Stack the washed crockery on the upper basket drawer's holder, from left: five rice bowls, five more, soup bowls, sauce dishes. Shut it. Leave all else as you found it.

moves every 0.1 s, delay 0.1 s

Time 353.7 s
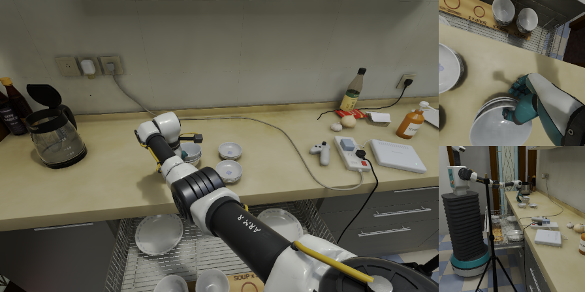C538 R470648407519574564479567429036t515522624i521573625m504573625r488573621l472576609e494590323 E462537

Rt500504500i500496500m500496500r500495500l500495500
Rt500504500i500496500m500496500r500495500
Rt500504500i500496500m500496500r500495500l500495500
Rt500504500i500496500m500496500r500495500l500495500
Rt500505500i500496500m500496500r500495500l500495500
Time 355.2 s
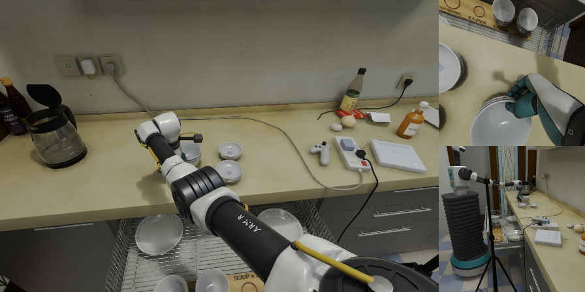C538 R470648407519574564479567429008t515538624i521560625m504561625r487556622l472557610e494590323 E462537

Ri499485494m500492497r500499500
Rt503524489
R500497498
R500493498m501492497
R500487498
R500478498i499484494
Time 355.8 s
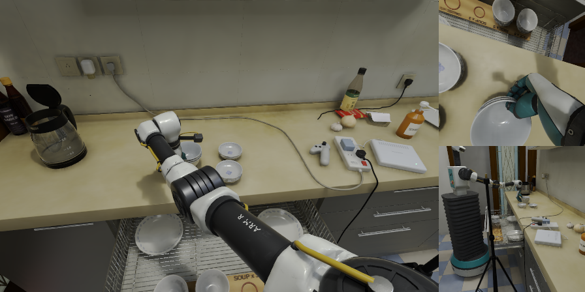C538 R471646406519575564479566428006t515539623i521560625m504561625r487555622l472558610e494590323 E462537

R500473498i499484494
R500480498
hold
hold
Rt504523490
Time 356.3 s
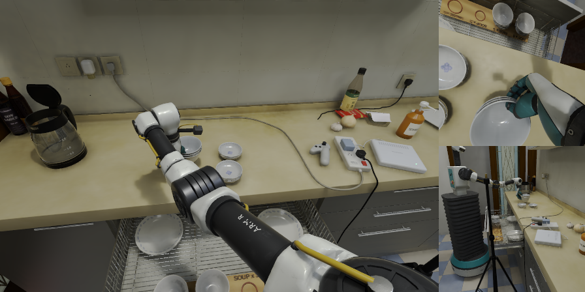C538 R471640407518575564479566428006t515539623i521560625m504561625r487555622l472558610e494590323 E462537

hold
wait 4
Rt503523490
hold
hold
hold
